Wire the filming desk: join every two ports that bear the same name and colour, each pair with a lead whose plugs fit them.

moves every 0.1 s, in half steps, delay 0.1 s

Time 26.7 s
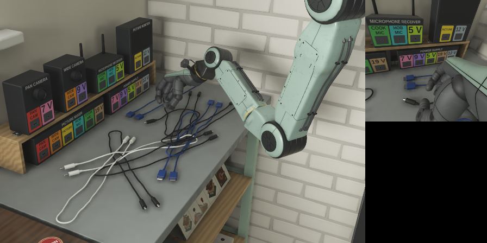C527 R490664593455586476453500588010t522535629i523577631m508553590r486549580e573646511

hold
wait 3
R503500501
hold
hold
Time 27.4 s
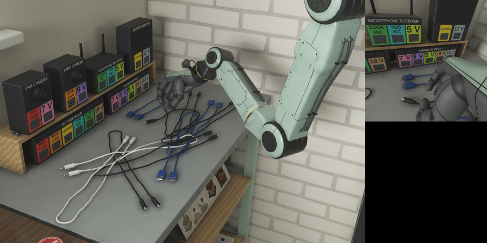C527 R490664593455586476453500588010t522535629i523577631m508553590r486549580e574646511

hold
R492506496
R485514492500498500500
R477522489500496500500
R473528488
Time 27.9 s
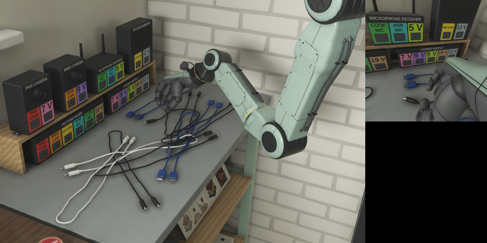C527 R488666592455586476452500588010t522535629i523577631m508553590r486549580e573646511

R472534486500498500500
R475538487
R482536491
R491532497
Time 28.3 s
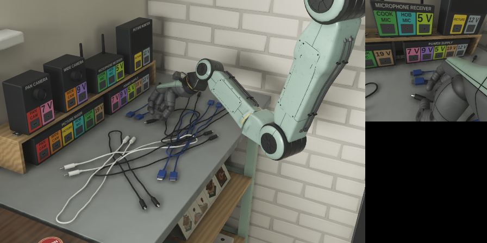C527 R482674589456586475451500587010t522535629i523577631m508553590r486549580e573647510

R498522501500500500500
R500514500
R500506500
hold
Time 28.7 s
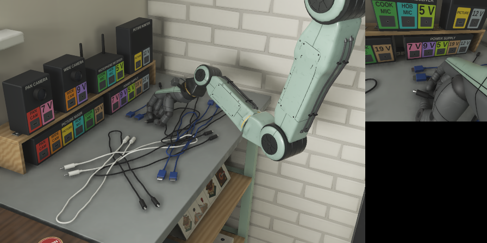C527 R482678589456586475451500587010t523535628i523577631m508553590r486549580e573647509

R500506500
hold
hold
Rt499500501r501500500
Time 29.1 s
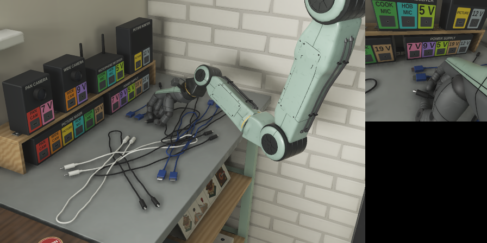C527 R482678589456586475451500587010t523535628i523577631m508553590r486549580e573647509

Rt499502500i500498500
R497502499500504500500t499505500i500495500
R497500497500508500500
R497504497i501495500r499500500
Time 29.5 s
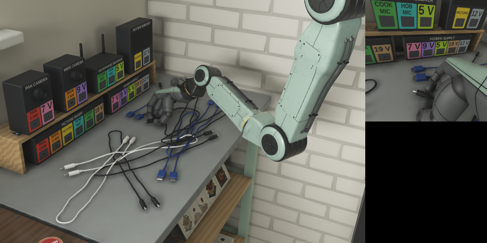C527 R482678589455586476452500588006t522538628i524574631m508553590r487549580e573647509

R499506498i501495500
R500506500i501495500
Rt500501501i501495500
Rt500498501i500499500
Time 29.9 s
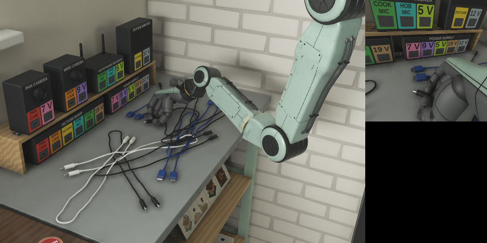C527 R481678589455586477454500589001t523540628i525569631m508553590r486549580e573647508

Rt500502500i500497499m500500499r500500499
Rt500504498i501495497m500499496r500500496
hold
Rm500500496r500500496
